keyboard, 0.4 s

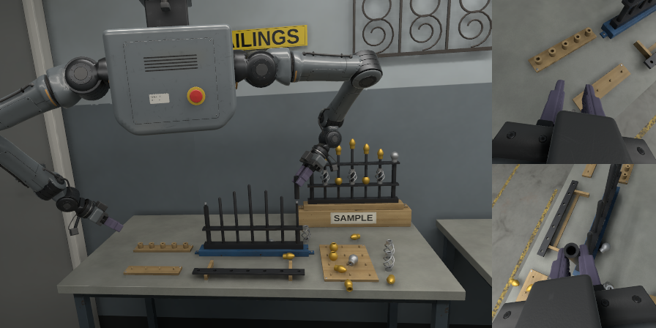R 173 411 1355, -65 71 -28, -39 1 92, 18. L -522 530 1310, 56 70 44, 62 0 -79, 29. Base. Camera 1468, -1 24 97, 100 6 0

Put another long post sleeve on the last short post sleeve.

R> a1 f13 x18
